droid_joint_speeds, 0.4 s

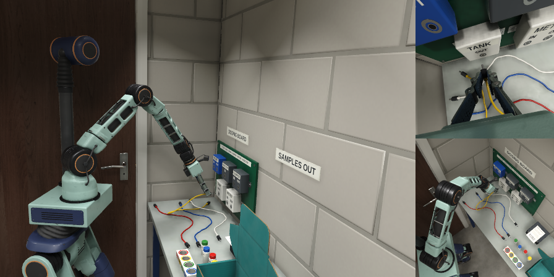R joints -46 41 2 100 -50 18 71, 503 426 115, 46 18 -87, 37 -93 0, 15. Torso joints 388. Base. Camera 588 -1190 700, -5 98 -19, 100 6 4

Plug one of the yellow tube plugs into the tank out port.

[0.19, 0.08, 0.15, -0.16, 0.08, 0.09, -0.22, 1.00, 0.000, 0.000, 0.000, 0.000]
